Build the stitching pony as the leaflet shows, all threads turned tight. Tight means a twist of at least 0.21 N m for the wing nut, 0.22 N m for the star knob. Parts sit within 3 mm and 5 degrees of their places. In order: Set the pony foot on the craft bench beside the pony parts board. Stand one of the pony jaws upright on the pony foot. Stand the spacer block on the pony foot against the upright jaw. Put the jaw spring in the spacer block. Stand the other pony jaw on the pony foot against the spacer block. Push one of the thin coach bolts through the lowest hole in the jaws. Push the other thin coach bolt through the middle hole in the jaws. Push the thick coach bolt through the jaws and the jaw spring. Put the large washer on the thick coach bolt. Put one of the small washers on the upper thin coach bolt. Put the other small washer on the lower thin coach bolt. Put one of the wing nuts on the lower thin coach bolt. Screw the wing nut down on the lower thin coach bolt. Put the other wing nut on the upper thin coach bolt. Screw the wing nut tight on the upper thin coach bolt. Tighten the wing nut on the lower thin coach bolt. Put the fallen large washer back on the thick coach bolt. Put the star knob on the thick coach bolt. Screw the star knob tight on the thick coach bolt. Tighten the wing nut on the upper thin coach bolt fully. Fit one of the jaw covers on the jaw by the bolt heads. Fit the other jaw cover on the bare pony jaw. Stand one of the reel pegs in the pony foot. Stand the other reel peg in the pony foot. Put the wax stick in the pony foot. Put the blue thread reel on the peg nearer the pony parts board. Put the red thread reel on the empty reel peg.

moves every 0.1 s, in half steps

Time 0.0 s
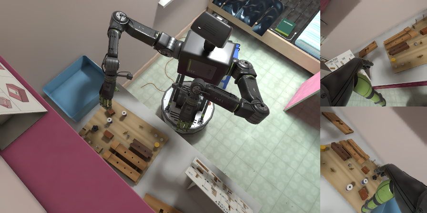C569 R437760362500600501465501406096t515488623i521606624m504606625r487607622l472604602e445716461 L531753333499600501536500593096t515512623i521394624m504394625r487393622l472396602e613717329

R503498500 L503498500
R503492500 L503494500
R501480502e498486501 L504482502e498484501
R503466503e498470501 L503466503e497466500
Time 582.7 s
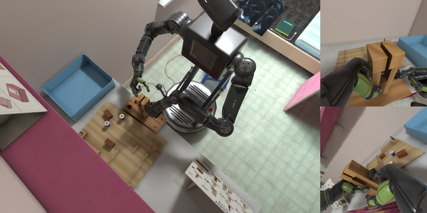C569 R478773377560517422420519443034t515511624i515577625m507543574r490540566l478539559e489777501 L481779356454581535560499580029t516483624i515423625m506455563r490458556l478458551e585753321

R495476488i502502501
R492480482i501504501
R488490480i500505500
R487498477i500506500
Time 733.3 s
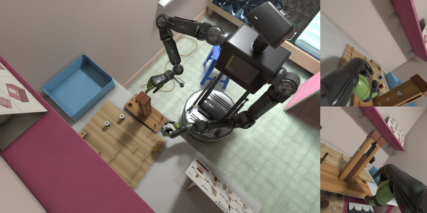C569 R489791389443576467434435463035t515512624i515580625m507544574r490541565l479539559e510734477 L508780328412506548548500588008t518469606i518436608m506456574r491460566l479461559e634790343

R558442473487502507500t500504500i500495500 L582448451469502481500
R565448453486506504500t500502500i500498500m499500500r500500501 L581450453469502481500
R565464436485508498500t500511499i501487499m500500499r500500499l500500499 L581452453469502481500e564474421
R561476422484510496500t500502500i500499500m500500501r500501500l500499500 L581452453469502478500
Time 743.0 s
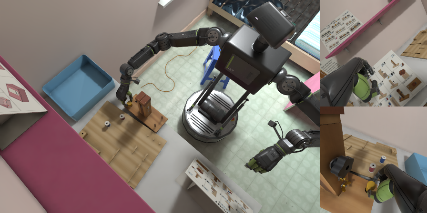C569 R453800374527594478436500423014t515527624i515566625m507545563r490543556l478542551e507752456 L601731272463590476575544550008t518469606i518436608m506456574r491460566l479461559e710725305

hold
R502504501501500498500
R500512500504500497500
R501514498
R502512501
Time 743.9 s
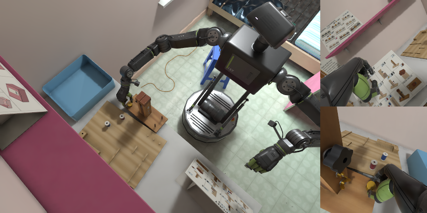C569 R452805374528594480436502423014t515527624i515566625m507545563r490543556l478542551e508754454 L601731272463590476575544550008t518469606i518436608m506456574r491460566l479461559e710725305

R502508501
R502502501
hold
hold
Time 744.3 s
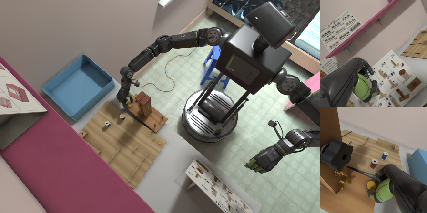C569 R452807374528594480436502423014t515527624i515566625m507545563r490543556l478542551e508754454 L602731272463590476575544550008t518469606i518436608m506456574r491460566l479461559e710725305

R502500501501500498500t501507499i501493499
Rt500499500i500499500
Rt500498500i500502500
Rt500496500i500504500
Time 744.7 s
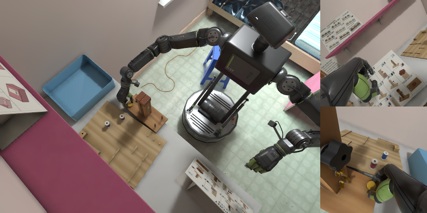C569 R453807374528594480436503423017t515525625i515567626m507545563r490543556l478542551e508754453 L602731272463590476575544550008t518469606i518436608m506456574r491460566l479461559e710725305

Rt500493500i500508500m500499503r500499502l500499501
Rt500493500i500510500m500499506r500496504l501498505
Rt500496500i500510500r500499505l500499503
Rm499500506r500499503l501498505
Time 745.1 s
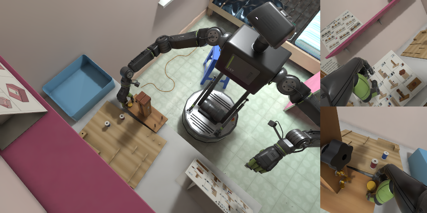C569 R453807374528594480436503423027t515518625i515576625m507544568r490541559l478540554e508754453 L602731272463590476575544550008t518469606i518436608m506456574r491460566l479461559e710725305

Rm499500506r500500506l500500503
Ri500498500r500499505
Ri500497500l500500502
Ri500497500r500500502
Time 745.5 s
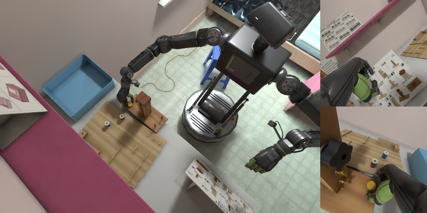C569 R453807374528594480436503423028t515518625i515577625m506544574r490540565l478540557e508754453 L602731272463590476575544550008t518469606i518436608m506456574r491460566l479461559e710725305

R502482501
R503458504l501500501
R511436517
R528426536
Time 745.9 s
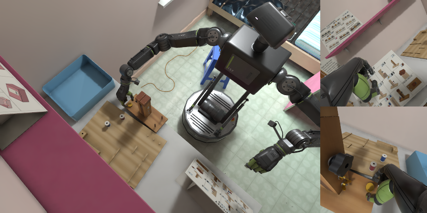C569 R453799375528594480436503423027t515518625i515576625m506544574r490540566l479540559e507751457 L601731272463590476575544550008t518469606i518436608m506456574r491460566l479461559e710725305

R540426552l500499501
R545424555e509442583
R550426550
R553426545
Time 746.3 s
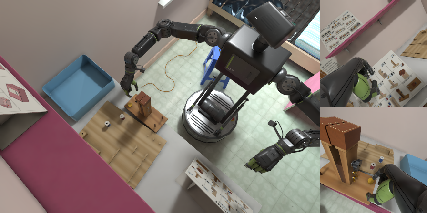C569 R463784386528594480436503423027t515518625i515576625m506544574r490540566l479539560e510740474 L602731272463590476575544550008t518469606i518436608m506456574r491460566l479461559e710725305

R557426541
R560426536
R557434529
R546448523
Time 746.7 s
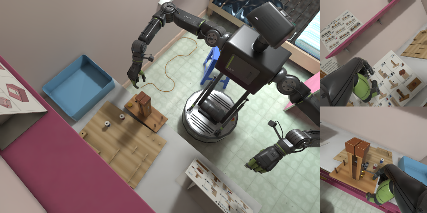C569 R475769393528594480436503423027t515518625i515576625m506544574r490540566l479539560e514722487 L602731272463590476575544550008t518469606i518436608m506456574r491460566l479461559e709725305

R528466515
R512484507
hold
hold
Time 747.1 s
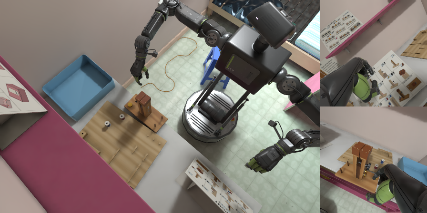C569 R478764395528594480436503423027t515518625i515576625m506544574r490540566l479539560e517715490 L602731272463590476575544550008t518469606i518436608m506456574r491460566l479461559e709725305

hold
L502498501t500501502i500499502
Lt500507509i498491511
Lt501520517i497475517
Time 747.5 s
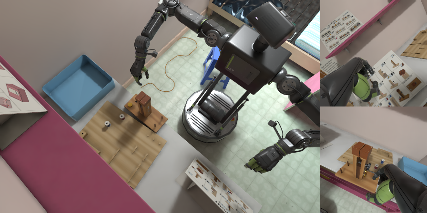C569 R478764395529594480436503423027t515518625i515576625m506544574r490540566l479539560e517715490 L602731272463590476575544550015t518473612i516430616m506456574r491460566l479461559e709725305

Lt501534516i498466513
Lt499532509i500472505
Lt498523500
Lt497511498i500493499
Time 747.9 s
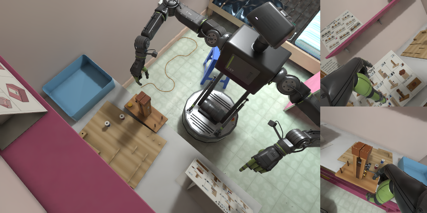C569 R478764395529594480436503423027t515518625i515576625m506544574r490540566l479539560e517715490 L601731272463590476575544550067t517509624i515397625m506456574r491460566l479461559e709725305

hold
hold
hold
B501500498
B504498490
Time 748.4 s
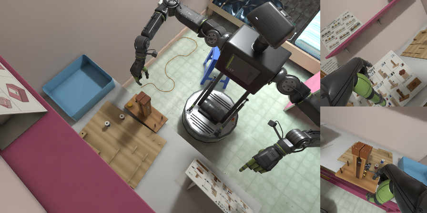C569 R478764395529594480436503423027t515518625i515576625m506544574r490540566l479539560e517715490 L601731272463590476575544549071t515512623i515396624m506456574r491460566l479461559e709725304

B507496479
B511494468
B515491458
B519489449
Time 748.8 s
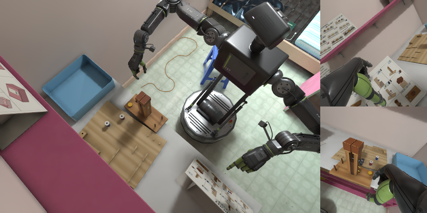C569 R473764407526594477429503429027t515518625i515576625m506544574r490540566l479539560e519715498 L585731273461590479579545543071t515512623i515396624m506456574r491460566l479461559e694725296

B522488441
B524486434
B525485429
B526484425
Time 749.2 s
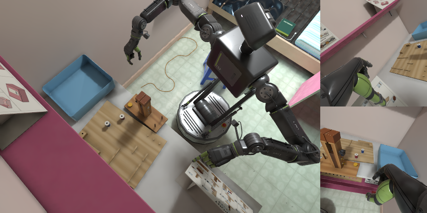C569 R463764433522594473417503444027t515518625i515576625m506544574r490540566l479539560e527715513 L547731280458590487586544527071t515512623i515396624m506456574r491460566l479461559e660725281

B528483422
B528483420
B528483421
B527483423
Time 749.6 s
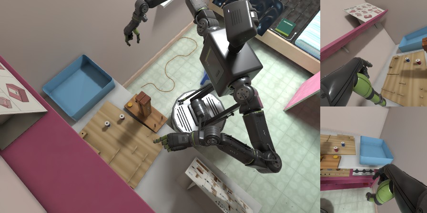C569 R460764467515594468406503466027t515518625i515576625m506544574r490540566l479539560e540715530 L505731299456590498590544506071t515512623i515396624m506456574r491460566l479461559e614725273

B526485428
B524486433
B521487440
B518489447
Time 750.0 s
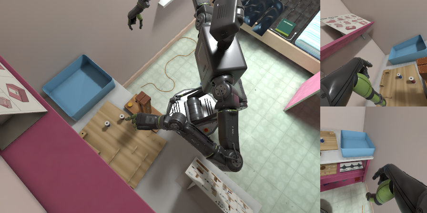C569 R463764497508594466401503485027t515518625i515576625m506544574r490540566l479539560e555715542 L473731323456590507589544487071t515512623i515396624m506456574r491460566l479461559e575725275

B516491456
B513493466
B509496477
B504498488
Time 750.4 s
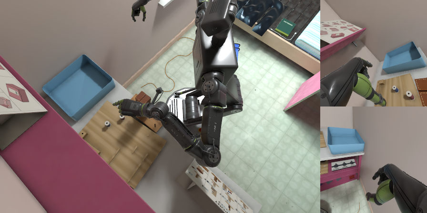C569 R467765512504594465400503496027t515518625i515576625m506544574r490540566l479539560e563715547 L458731338457590511587544478071t515512623i515396624m506456574r491460566l479461559e555725280

hold
hold
R504498499
hold
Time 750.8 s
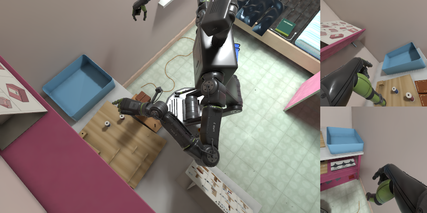C569 R468764513504594465400503497027t515518625i515576625m506544574r490540566l479539560e564715547 L458731339457590512587544477071t515512623i515396624m506456574r491460566l479461559e554725280

hold
hold
hold
hold
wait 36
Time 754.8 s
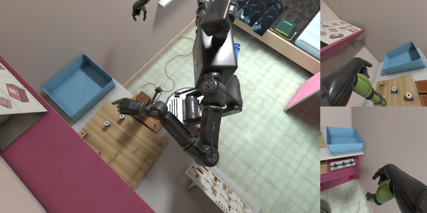C569 R468764513504594465400503497027t515518625i515576625m506544574r490540566l479539560e564715547 L458731339457590512587544477071t515512623i515396624m506456574r491460566l479461559e554725280

L478508499500494494500t500484501i500512501
L454522501499488485500
L436544504499486479500t500486501i500513501
L430560499501486478500t500488500i500511500
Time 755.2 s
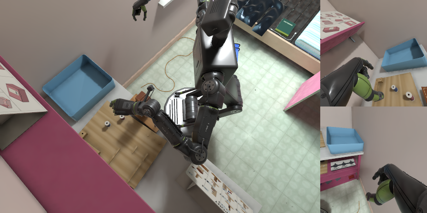C569 R468764513504594465400503497027t515518625i515576625m506544574r490540566l479539560e564715547 L450737339466593509592536483050t515497624i515408626m506456574r491460566l479461559e540733284

L435572497503486480500t500486500i500511500
L446576496505486483500i500510500
L452580496507488485500t500496500i500504500
L454584497510488486500t500498500i500505500
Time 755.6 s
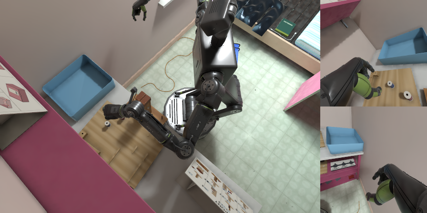C569 R468764513504594465400503497027t515518625i515576625m506544574r490540566l479539560e564715547 L437754339479597510597522493031t515484624i515420626m506456574r491460566l479461559e529742292

L455586499512488487500t500498500
L458586500512488487500t500486498i501515498m500500498r499499498l500500499
L461588499514488486500t500495499i500506499m500501500r499500500l500501500e480528526
L465588497517486488500t500502500i500498500m500500501r500500501l500500501
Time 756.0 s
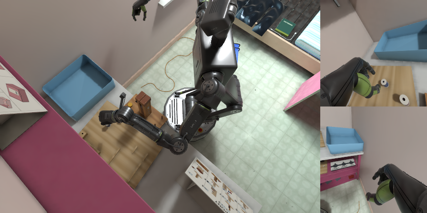C569 R468765513504594465400503497027t515518625i515576625m506544574r490540566l479539560e564715547 L428774340489598518599511503017t515476623i516431625m507456573r490460565l478461559e524749298

L466586495520484491500
L468584492520484491500
L475566490519486493500
L484544491515490495500
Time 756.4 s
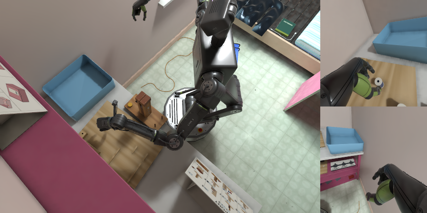C569 R468765513504594465400503497027t515518625i515576625m506544574r490540566l479539560e564715547 L421791339494595532599501515027t515482624i515424625m506456574r490460566l478461560e521755304

L493520492508494497500
L499504496
hold
hold
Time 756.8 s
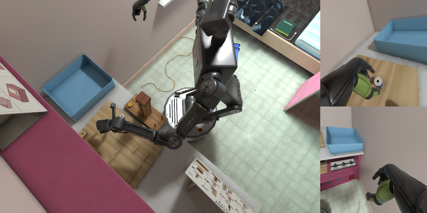C569 R468764513504594465400503497027t515518625i515576625m506544574r490540566l479539560e564715547 L420794338494594535598499518028t515483624i515424625m506456574r490460566l478461560e520756305

hold
hold
L501496497
hold
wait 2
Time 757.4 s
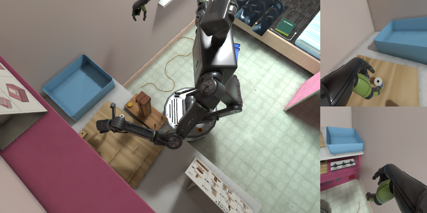C569 R468764513504594465400503497027t515518625i515576625m506544574r490540566l479539560e564715547 L420794338494594535598499518028t515483624i515424625m506456574r490460566l478461560e520756305

L504514499501500502500
L504528501
L505532502
L503528501
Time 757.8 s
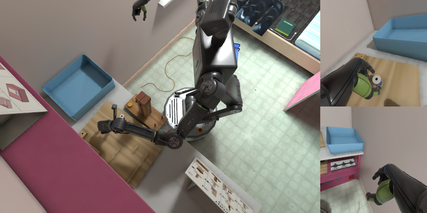C569 R468764513504594465400503497027t515518625i515576625m506544574r490540566l479539560e564715547 L420800339494594535598500518028t515483624i515424625m506456574r490460566l478461560e521758306

L502524499
L502518499
L503510501
L502502499
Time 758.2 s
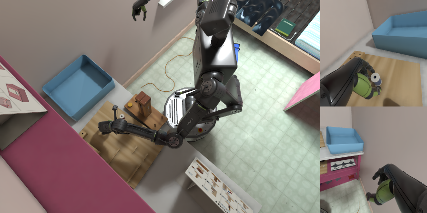C569 R468765513504594465400503497027t515518625i515576625m506544574r490540566l479539560e564715547 L420803339494594535598500518028t515483624i515424625m506456574r490460566l478461560e522760307

hold
hold
E502500
E517501
E545502
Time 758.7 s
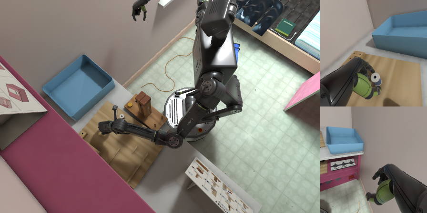C569 R468765513504594465400503497027t515518625i515576625m506544574r490540566l479539560e564715547 L420803339494594535598500518028t515483624i515424625m506456574r490460566l478461560e522760307

E579503
E610504
E631504
E638505
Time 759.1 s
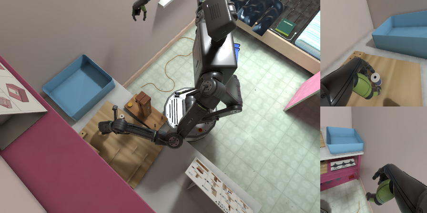C569 R468765513504594465400503497027t515518625i515576625m506544574r490540566l479539560e564715547 L420803339494594535598500518028t515483624i515424625m506456574r490460566l478461560e522760307

E630505
E608504
E574503
hold
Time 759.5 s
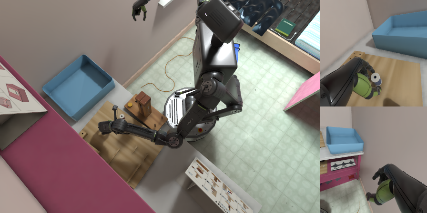C569 R468764513504594465400503497027t515518625i515576625m506544574r490540566l479539560e564715547 L420803339494594535598500518028t515483624i515424625m506456574r490460566l478461560e522760307

hold
hold
hold
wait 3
Lt500495500i500505500
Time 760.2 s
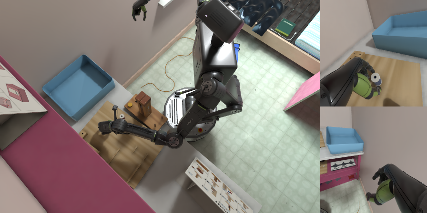C569 R468764513504594465400503497027t515518625i515576625m506544574r490540566l479539560e564715547 L420803339494594535598500518028t515483624i515424625m506456574r490460566l478461560e522760307

hold
Lt500495500i500505500
Lt500496500i500505500
Lt500496500i500505500
